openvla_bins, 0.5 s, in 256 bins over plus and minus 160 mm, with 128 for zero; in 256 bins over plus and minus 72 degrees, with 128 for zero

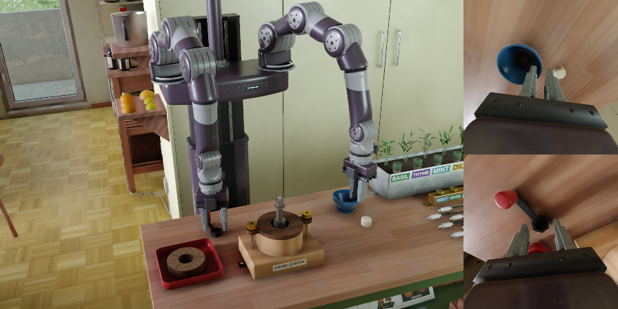R -50 221 1397, 8 94 34, 99 -4 -13, 48. L 404 131 1444, 4 91 42, 59 31 -74, 20. Base. Camera 807, -5 -91 -41

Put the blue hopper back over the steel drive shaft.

128 137 132 128 128 128 132 127 136 132 128 128 128 53 128 128 128
